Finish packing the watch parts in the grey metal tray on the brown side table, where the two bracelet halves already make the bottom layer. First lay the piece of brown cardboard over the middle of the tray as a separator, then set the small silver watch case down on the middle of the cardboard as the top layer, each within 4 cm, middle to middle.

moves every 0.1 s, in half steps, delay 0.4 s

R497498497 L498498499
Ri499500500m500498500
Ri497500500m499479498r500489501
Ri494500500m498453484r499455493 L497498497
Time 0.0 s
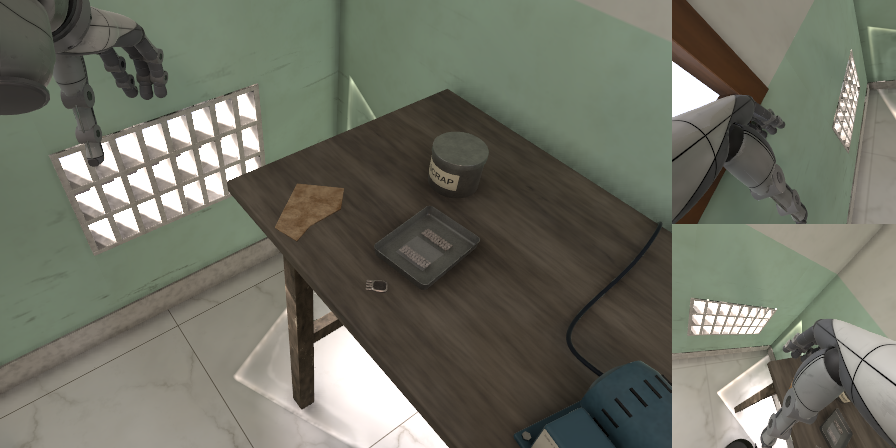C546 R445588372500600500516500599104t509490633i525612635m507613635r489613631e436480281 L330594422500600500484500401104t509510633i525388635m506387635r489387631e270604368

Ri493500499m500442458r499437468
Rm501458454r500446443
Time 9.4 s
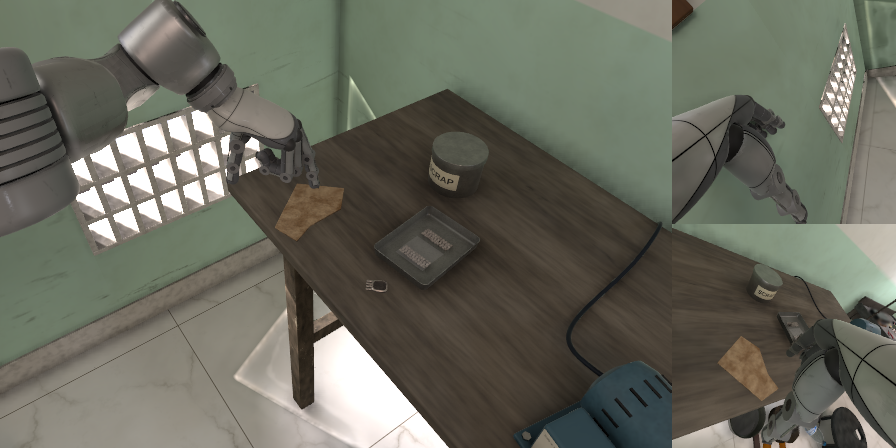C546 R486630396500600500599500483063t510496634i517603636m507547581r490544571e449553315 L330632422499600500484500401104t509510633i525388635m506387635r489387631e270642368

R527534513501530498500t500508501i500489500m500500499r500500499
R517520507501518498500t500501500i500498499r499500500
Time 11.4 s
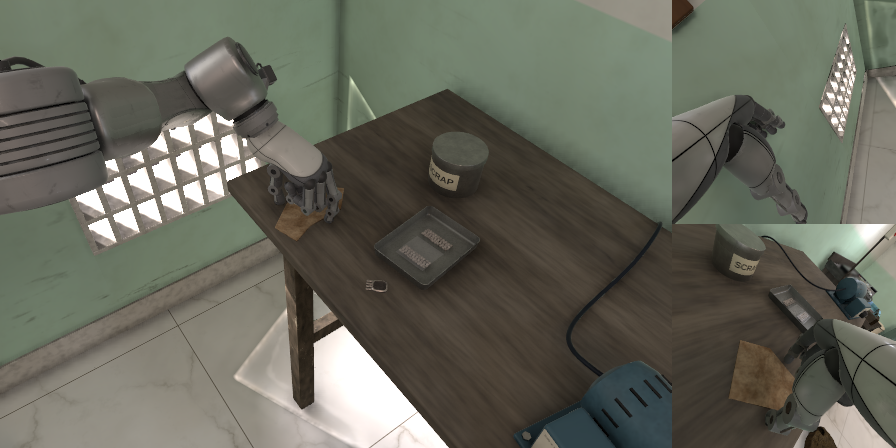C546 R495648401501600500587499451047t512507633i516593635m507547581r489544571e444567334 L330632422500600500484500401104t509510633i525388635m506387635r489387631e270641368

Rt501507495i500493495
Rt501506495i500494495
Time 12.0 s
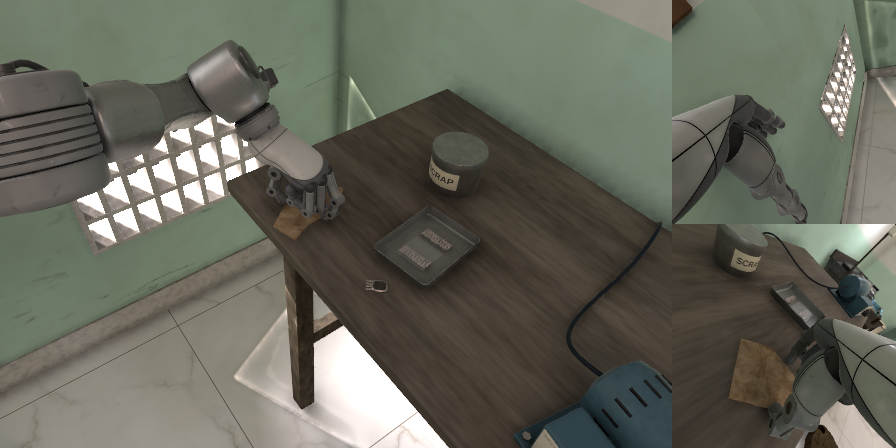C546 R495649401500600500587500451037t513515625i516588626m507547581r489544571e444567334 L330632422500600500484500401104t509510633i525388635m506387635r489387631e270642369

Rt500506500i501491498r500500497
Rt500507499m500500497r500500497
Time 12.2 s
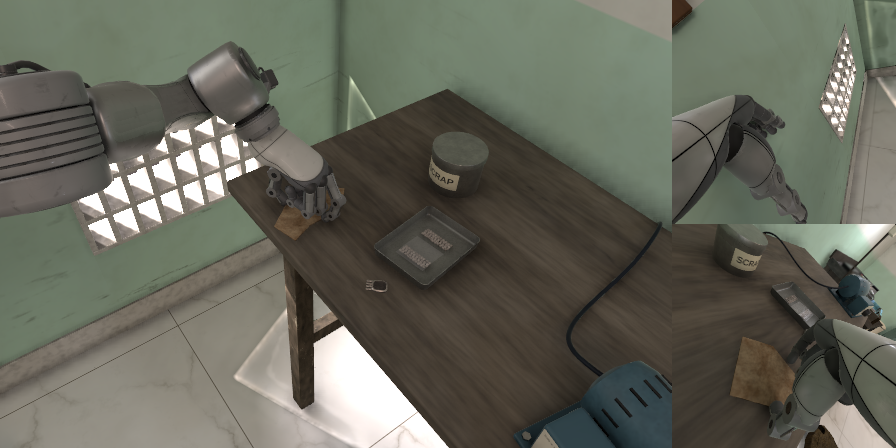C546 R495650401500600500587500450038t514515625i515589625m507547580r489544571e444567334 L330632422499600500484500401104t509510633i525388635m506387635r489387631e270642369

Rt500507499m500500497r500500497
hold
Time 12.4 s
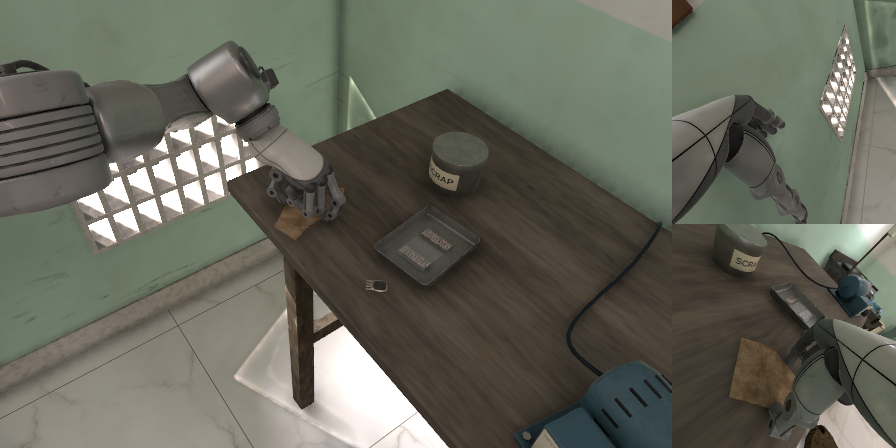C546 R495649401500600500587500450037t513514626i516588627m507547578r489544569e444567334 L330632422500600500484500401104t509510633i525388635m506387635r489387631e270642369

Rt500507500i501492499m500500497r500501497
R496500499
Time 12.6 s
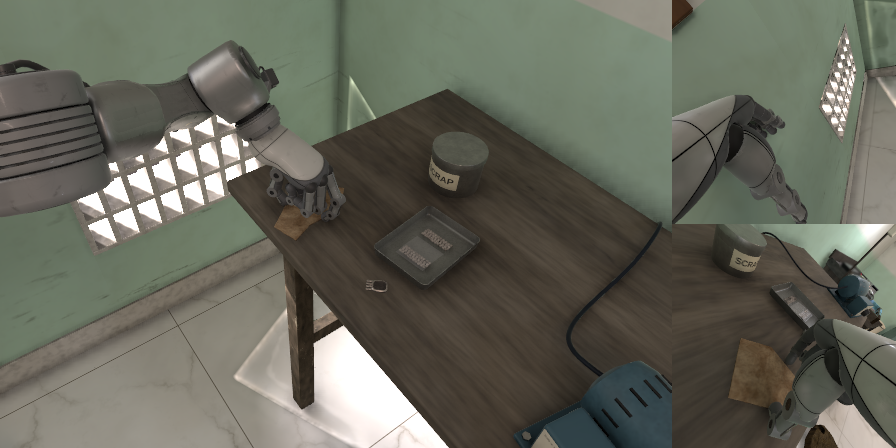C546 R495649401500600500587500450037t513514626i516587626m507547576r489544568e444567334 L330632422500600500484500401104t509510633i525388635m506387635r489387631e270642368

R496494499t500507500m500500497r500501497
R496486499
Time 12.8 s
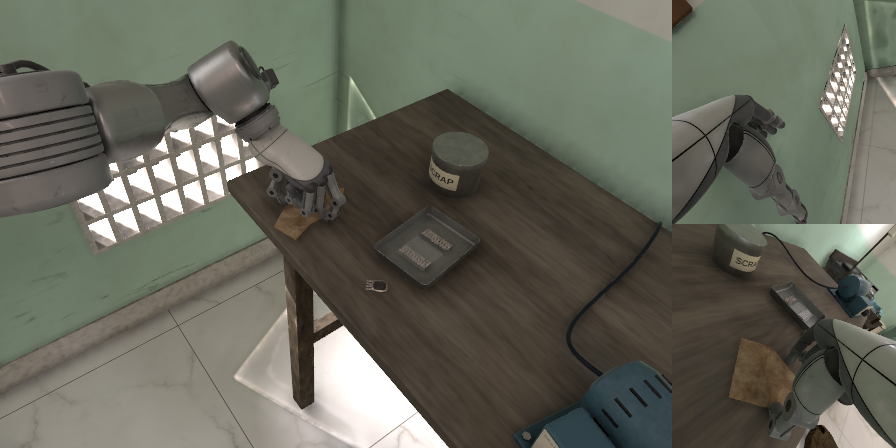C546 R495649401500600500587500450037t513514626i516588626m507547574r489544566e444567334 L330632422499600500484500401104t509510633i525388635m506387635r489387631e270642368

R496476499t500507500m500501498r500501499
R499466497
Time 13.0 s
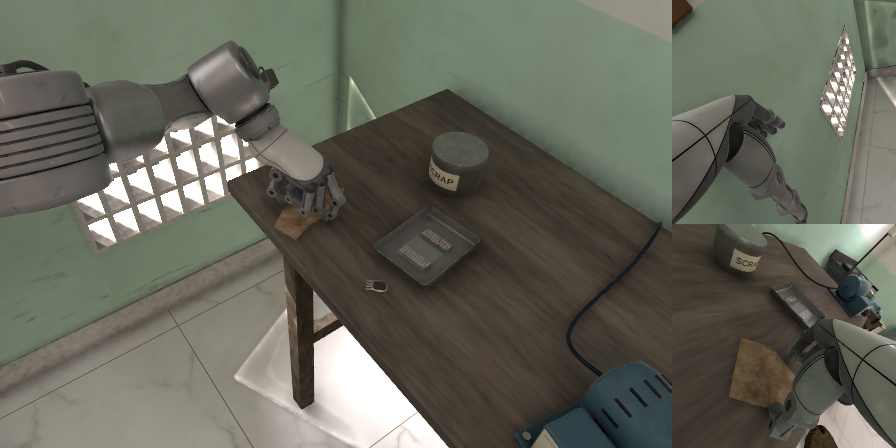C546 R495649401500600500587500450037t513514626i516588626m507547573r489545564e444567334 L330632422499600500484500401104t509510633i525388635m506387635r489387631e270642369

R499454497
R498450499
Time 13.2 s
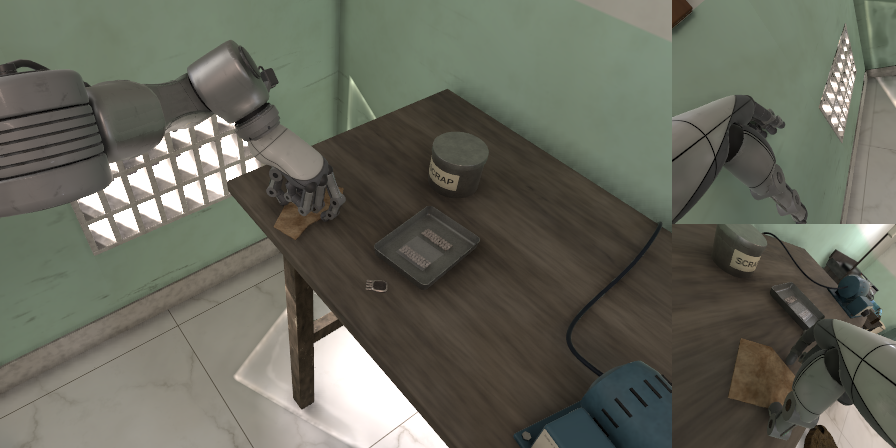C546 R495649401500600500587500451037t513514627i516587626m507547571r489545562e444567333 L330632422499600500484500401104t509510633i525388635m506387635r489387631e270642368

R496464499
hold
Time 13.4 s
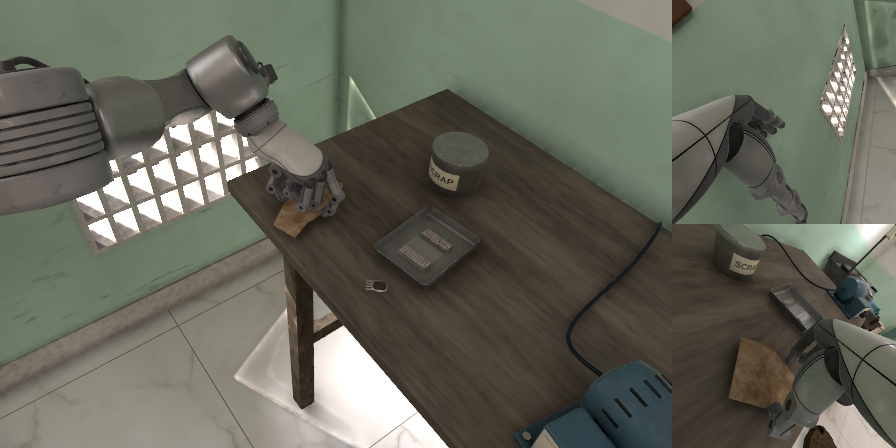C546 R495646401500600500587500451038t513514627i516587626m507548570r489546562e445565333 L330632422499600500484500401104t509510633i525388635m506387635r489387631e270642369

hold
hold
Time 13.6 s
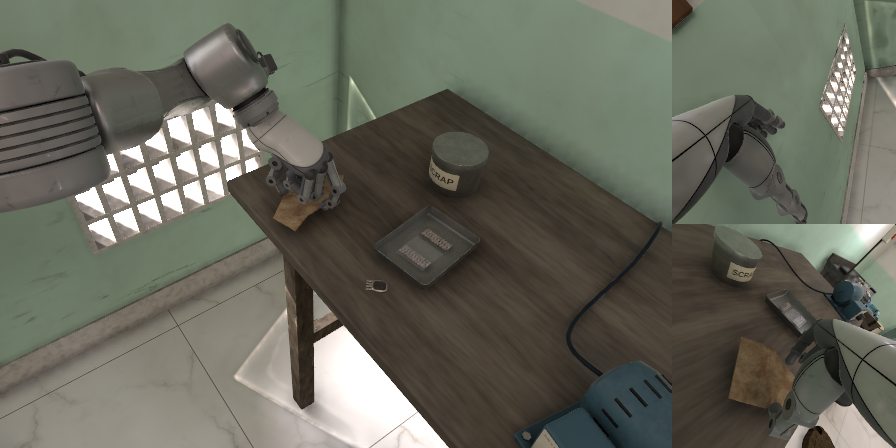C546 R495641401500600500587500451038t513514627i516587626m507548570r489546562e445563332 L330632422499600500484500401104t509510633i525388635m506387635r489387631e270642368

R522492487500488500500
R547486478500476500500
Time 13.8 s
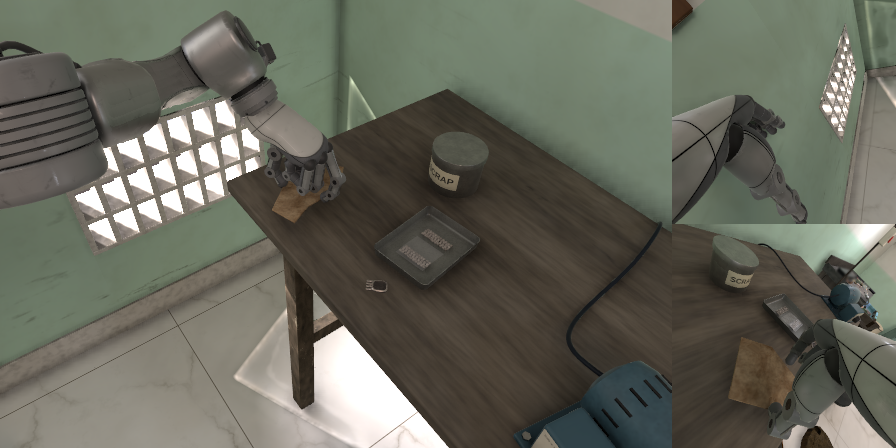C546 R495639401500600500587500451038t513514627i516587626m507548570r489546562e445562331 L330632422499600500484500401104t509510633i525388635m506387635r489387631e270642368

R564486469500468500500
R564492469500464500500
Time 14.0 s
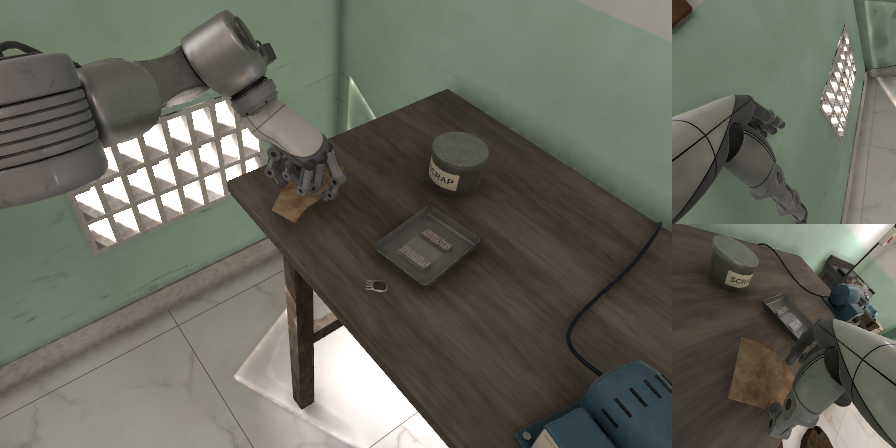C546 R495639401500600500587500451038t513514627i516587626m507548570r489546562e445562331 L330632422499600500484500401104t509510633i525388635m506387635r489387631e270642368

R562496468502460501500
R561496470503460499500e510494463
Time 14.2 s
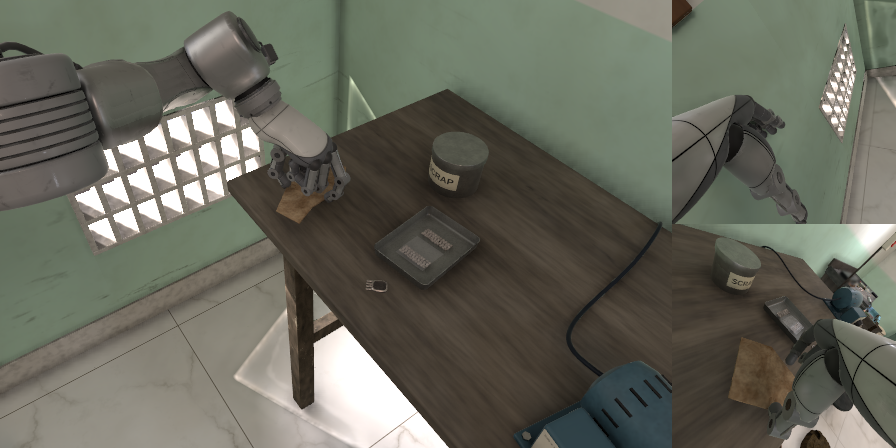C546 R499638399500600500591500458038t513514627i516587626m507548570r489546562e446562328 L330632422500600500484500401104t509510633i525388635m506387635r489387631e270642368

R564496469503460499500e507492471
R563498471503460499500
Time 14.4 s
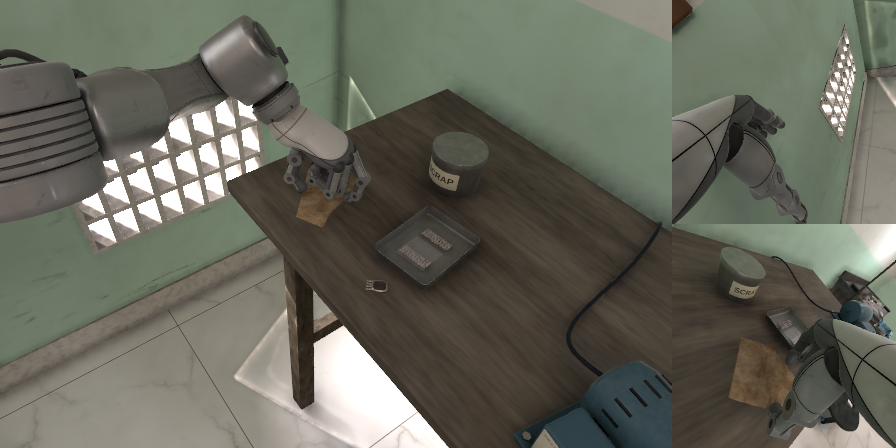C546 R506638396499600499595500469038t513514627i516587626m507548570r489546562e447561324 L330632422500600500484500401104t509510633i525388635m506387635r489387631e270642368

R563498471501460498500
R563500471501462498500
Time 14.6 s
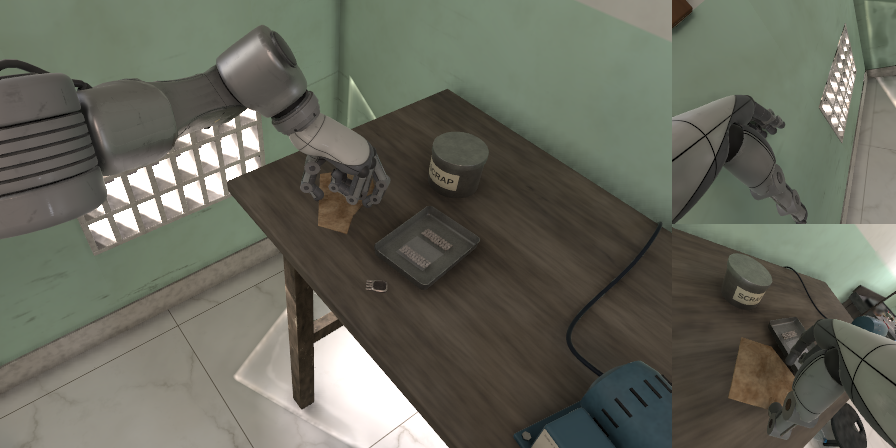C546 R513638393499600499599501483038t513514627i516587626m507548570r489546562e449560320 L330632422500600500484500401104t509510633i525388635m506387635r489387631e270642368

R563504471503462499500
R561508470503462499500
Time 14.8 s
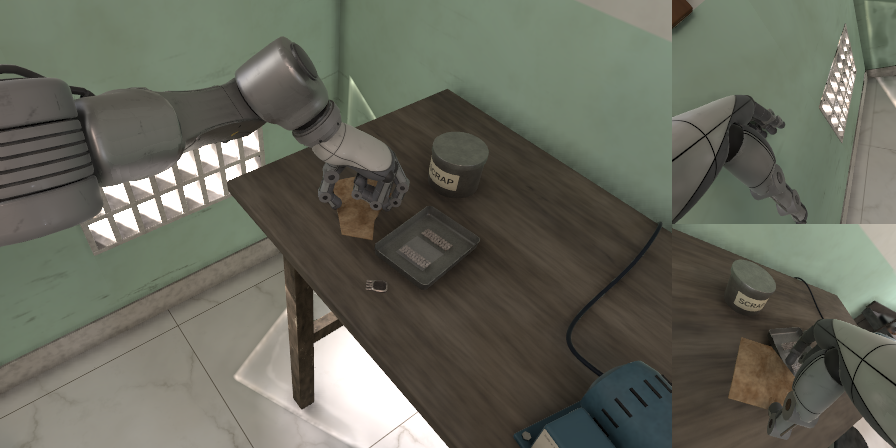C546 R519638391499600499600501497038t513514627i516587626m507548570r489546562e449559317 L330632422500600500484500401104t509510633i525388635m506387635r489387631e270642369

R556512473503464499500
R547518478501470498500
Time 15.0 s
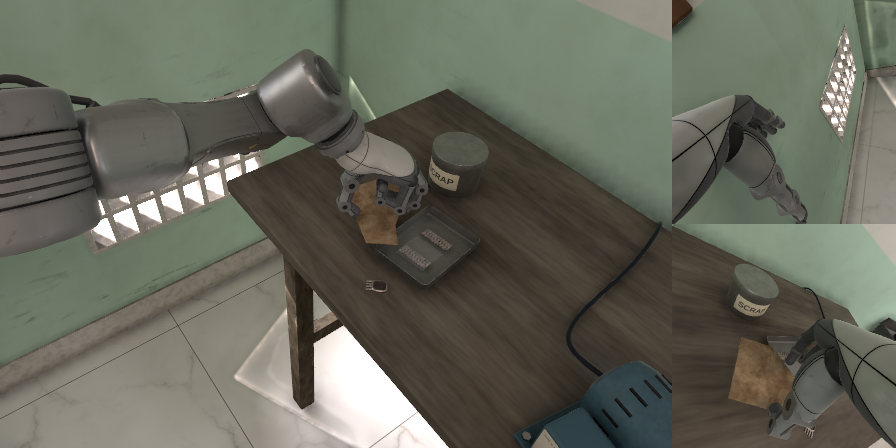C546 R526638388500600499599501511038t513514627i516587626m507548570r489546562e450560315 L330632422500600500484500401104t509510633i525388635m506387635r489387631e270642369

R532520485501482498500
R514520491
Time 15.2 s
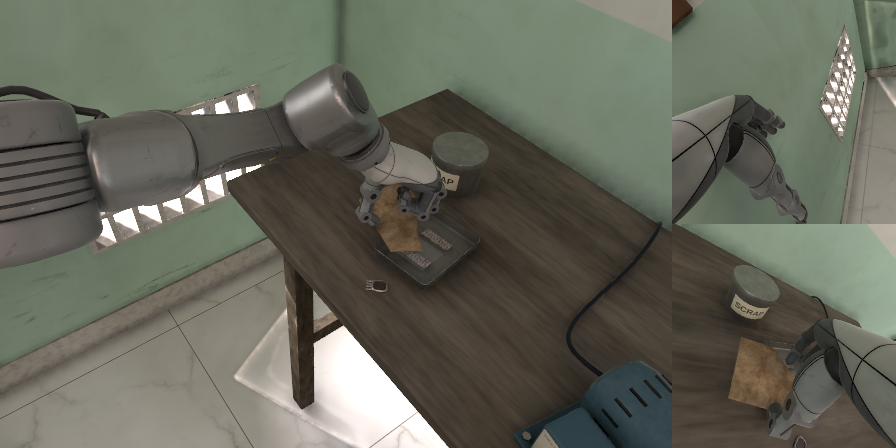C546 R533639385499600499597501524038t513514627i516587626m507548570r489546562e450562314 L330632422500600500484500401104t509510633i525388635m506387635r489387631e270642369

R505514493
R499508497
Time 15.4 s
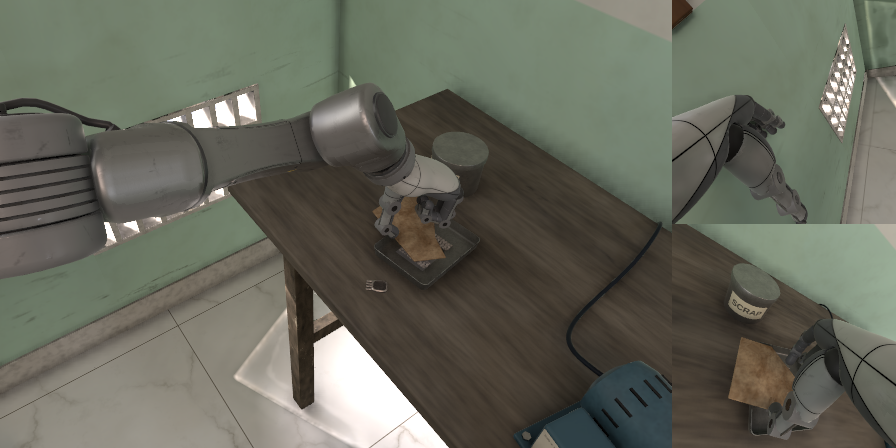C546 R538641382499600500594501535038t513514627i516587626m507548570r489546562e450565316 L330632422500600500484500401104t509510633i525388635m506387635r489387631e270642369

hold
R496500499
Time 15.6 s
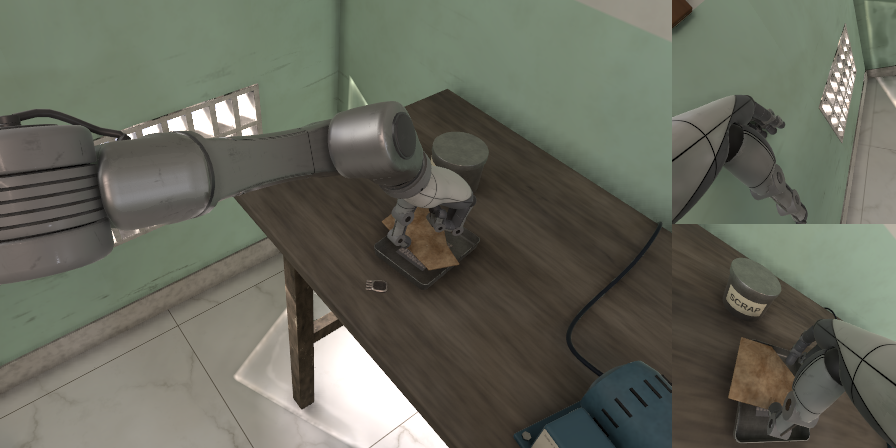C546 R540644382500600500593500538038t513514627i516587626m507548570r489546562e449568318 L330632422499600500484500401104t509510633i525388635m506387635r489387631e270642369

hold
hold
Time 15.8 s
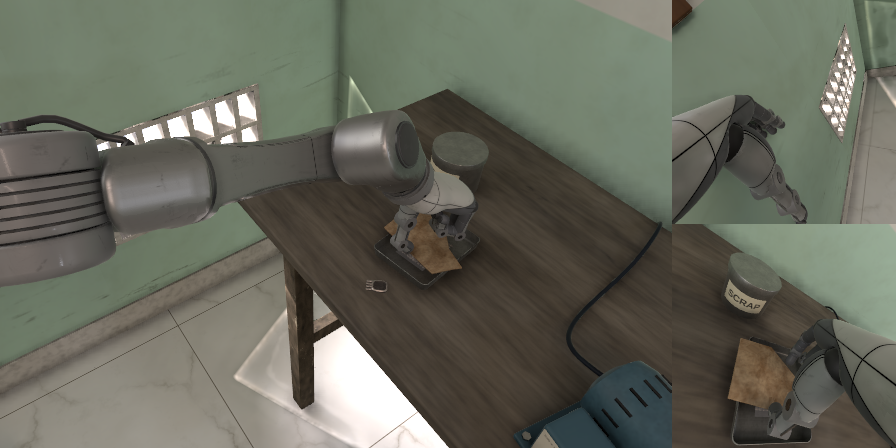C546 R541645382500600500593500538038t513514627i516587626m507548570r489546562e449569318 L330632422499600500484500401104t509510633i525388635m506387635r489387631e270642369

hold
hold
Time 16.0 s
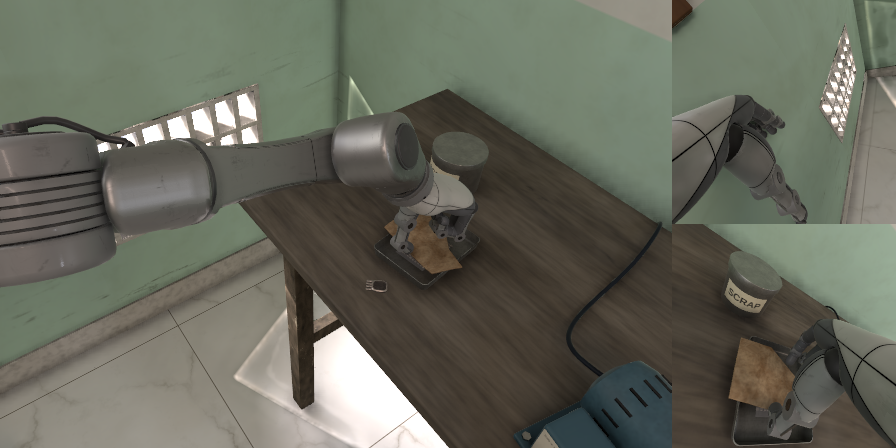C546 R541645382500600500593500537038t513514627i516587626m507548570r489546562e449569318 L330632422499600500484500401104t509510633i525388635m506387635r489387631e270642369

R494496498
hold
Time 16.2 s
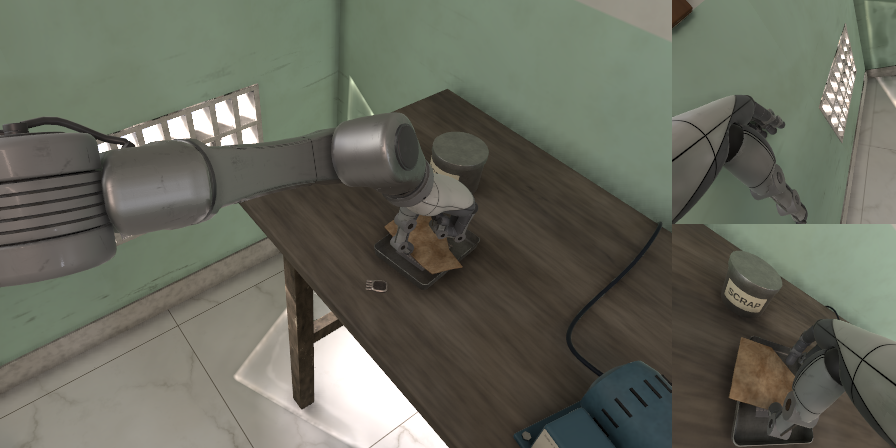C546 R541645382500600500593500537038t513514627i516587626m507548570r489546562e449570319 L330632422499600500484500401104t509510633i525388635m506387635r489387631e270642369

R494496498
hold
hold
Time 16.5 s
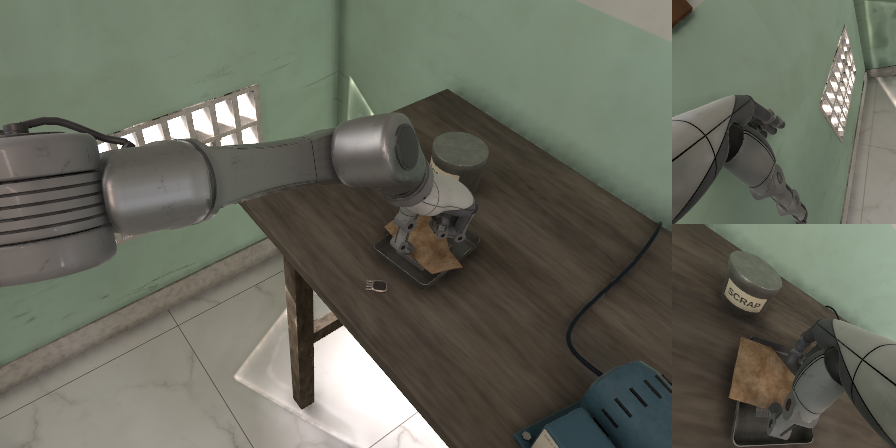C546 R541645382500600500593500537038t513514627i516587626m507548570r489546562e449569319 L330632422499600500484500401104t509510633i525388635m506387635r489387631e270642369

Rt500504500i500497500
Rt500501500i500500501
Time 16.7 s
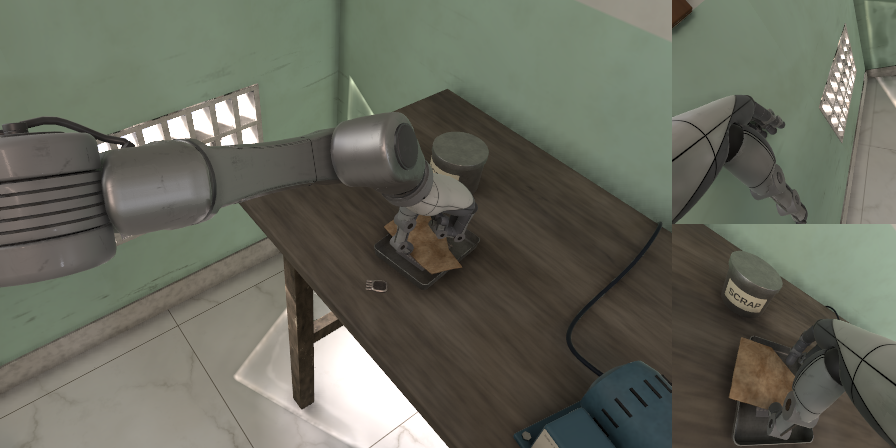C546 R540645382500600500593500537038t513514627i516587626m507548570r489546562e449569318 L330632422499600500484500401104t509510633i525388635m506387635r489387631e270642369

Rt500499501i500501501
hold
Rt499498501i500502501
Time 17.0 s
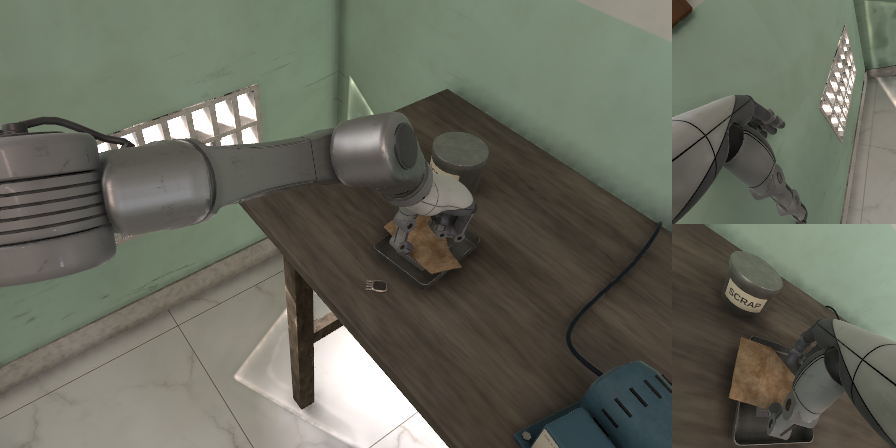C546 R540645382500600500593500537038t513514627i516587626m507548570r489546562e449569318 L330632422499600500484500401104t509510633i525388635m506387635r489387631e270642369

Rt500498502i500502502
Rt498493505i500506505m500500501
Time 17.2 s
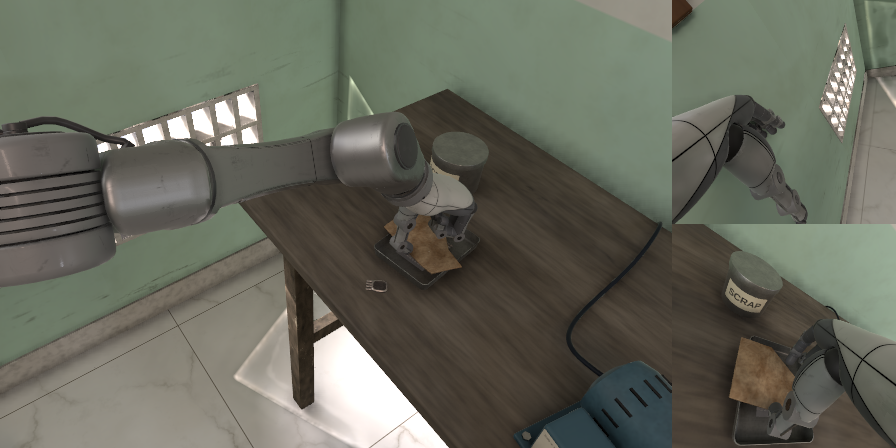C546 R540645382500600500593500537038t513514627i516587627m507548570r489546562e449569318 L330632422499600500484500401104t509510633i525388635m506387635r489387631e270642369

Rt498493506i500506507m500499505r500498504
Rt498494503i500508505m500500506r500498506
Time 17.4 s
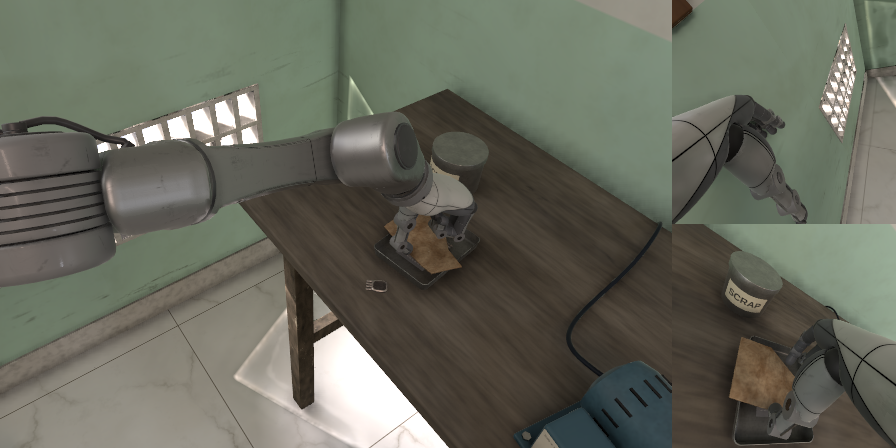C546 R540645382500600500593500537039t513513628i516588628m507548570r489546562e449569318 L330632422499600500484500401104t509510633i525388635m506387635r489387631e270642369

Rm500500506r500498507
Rt500499500m500500505
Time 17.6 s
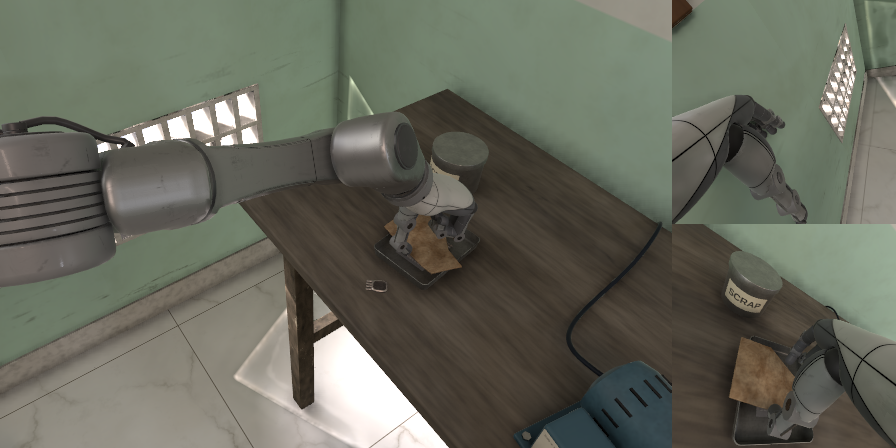C546 R540645382500600500593500537043t512510630i516591630m507548570r489546562e449569318 L330632422499600500484500401104t509510633i525388635m506387635r489387631e270642369

Rm500499504r500500503
hold
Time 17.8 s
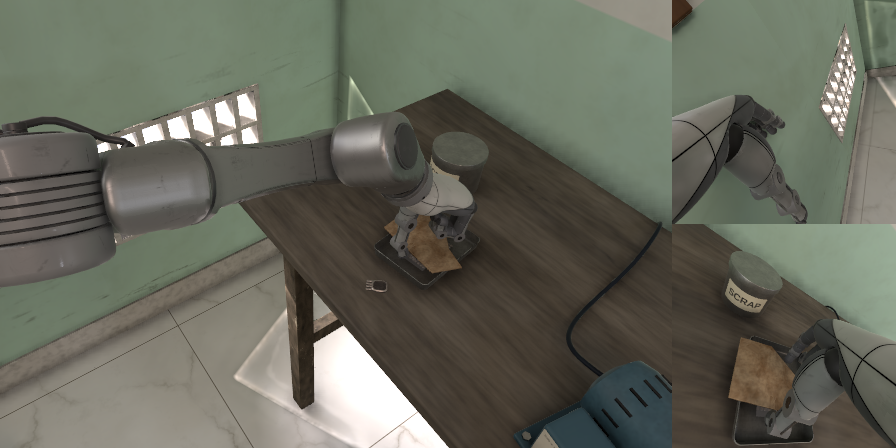C546 R540645382500600500593500537051t511505634i516596635m507547574r489544566e449569318 L330632422499600500484500401104t509510633i525388635m506387635r489387631e270642369

hold
R494490498
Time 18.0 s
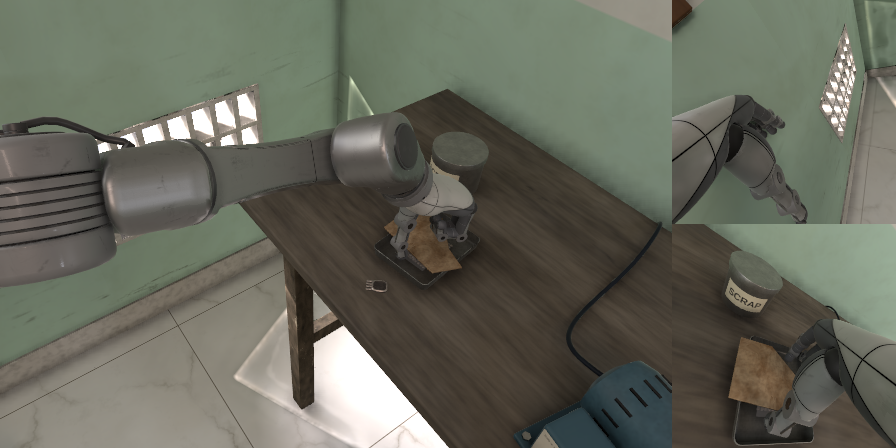C546 R540645382500600500593500537052t511505634i516598635m507548577r489543569e449569318 L330632422499600500484500401104t509510633i525388635m506387635r489387631e270642369

R494478498
R495464496
R497454497
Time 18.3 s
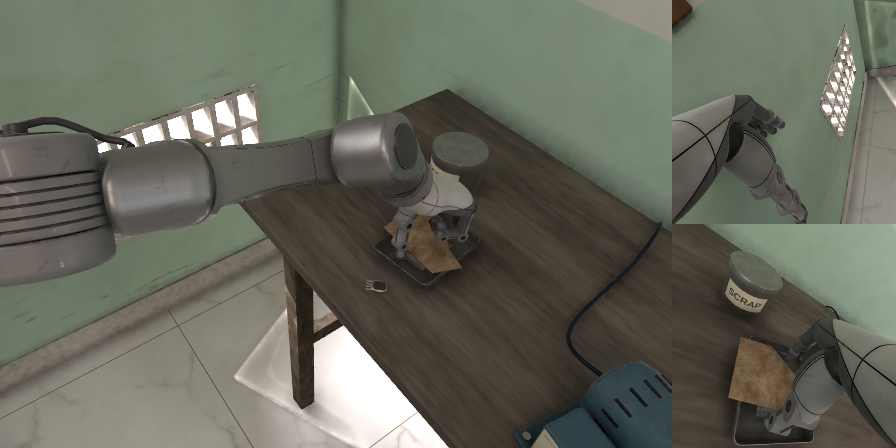C546 R540645382500600500593500537052t511504634i516598635m507547580r489544571e449569318 L330632422499600500484500401104t509510633i525388635m506387635r489387631e270642369

R496460499
R496476499
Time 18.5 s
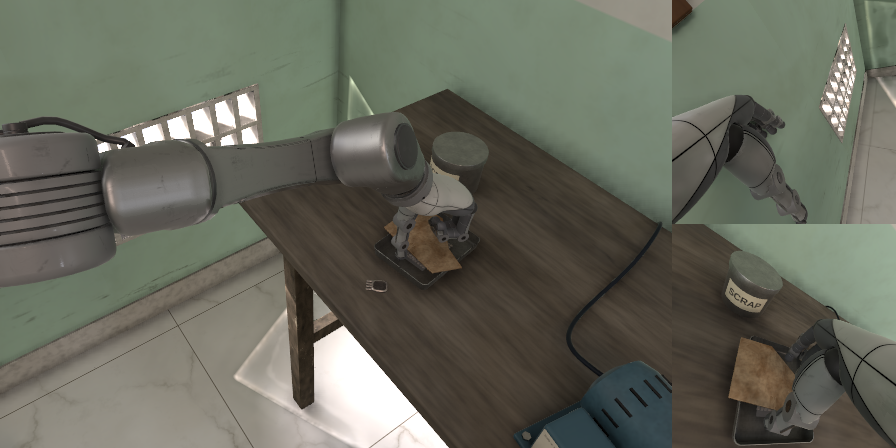C546 R540645382500600500593500537052t511504634i516598635m507547580r489544571e450568318 L330632422499600500484500401104t509510633i525388635m506387635r489387631e270642369

hold
R496498499
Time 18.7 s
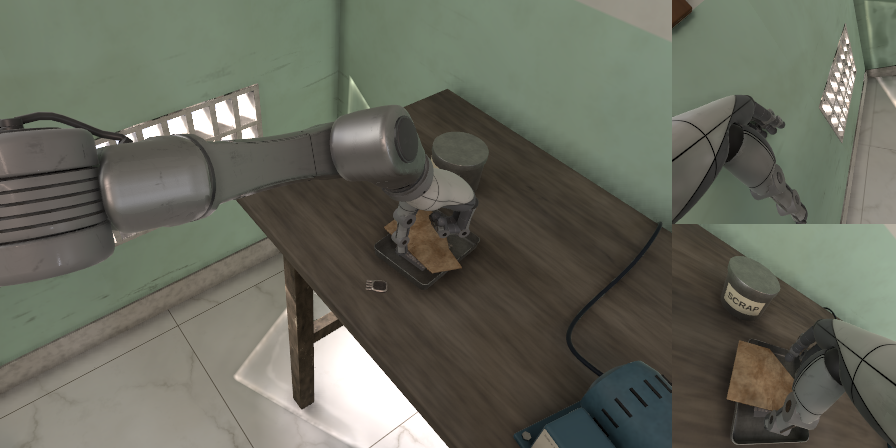C546 R540641381500600500593500537052t511504634i516598635m507547580r489544571e450566316 L330632422499600500484500401104t509510633i525388635m506387635r489387631e270642369

hold
hold
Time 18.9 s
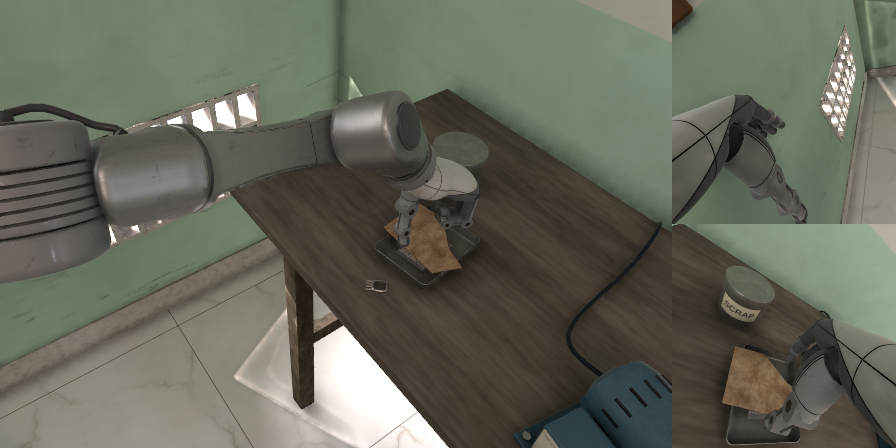C546 R540637382500600500593500537052t511504634i516598635m507547580r489544571e450565316 L330632422499600500484500401104t509510633i525388635m506387635r489387631e270642369

R479494481500510500500t500501500i500497501
R461492463500522500500t501504498i501493497
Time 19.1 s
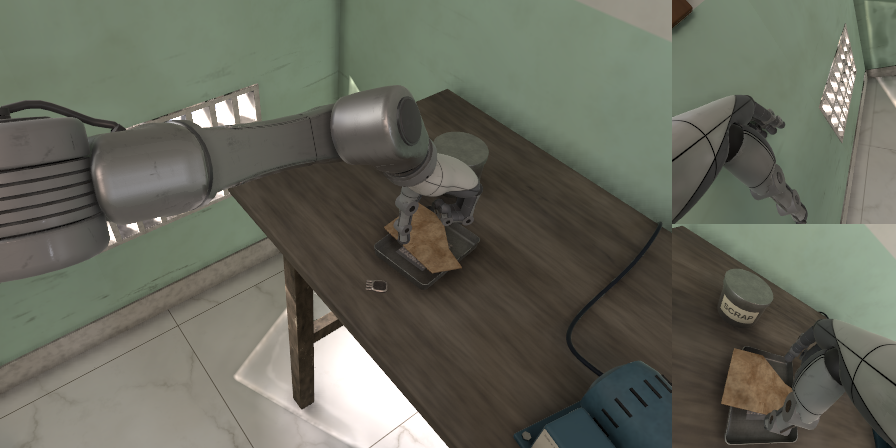C546 R540637382500600500593500537052t511504634i516598635m507547580r489544571e450565316 L330632422499600500484500401104t509510633i525388635m506387635r489387631e270642369

R453490451500530500500t502508495i501490493
R453494451500530500500t502510492i500490490
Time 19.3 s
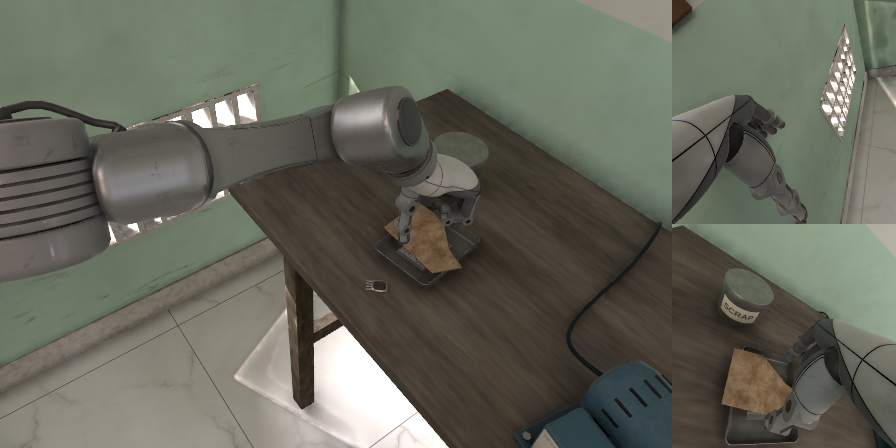C546 R540637382500600500593500537052t511504634i516598635m507547580r489544571e450565316 L330632422499600500484500401104t509510633i525388635m506387635r489387631e270642369

R454498454500530500500t503510490i500491491
R454502454499530502500t502507494i500496495
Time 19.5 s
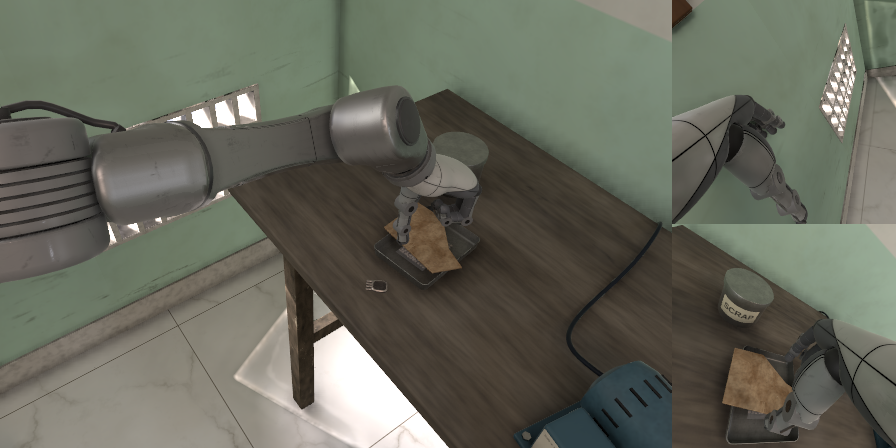C546 R538637380500600500594500533051t511505634i516597635m507547580r489544571e451560310 L330632422499600500484500401104t509510633i525388635m506387635r489387631e270642369

R456504455499530502500t501502496i500496498
R457510457499530502500t500501499
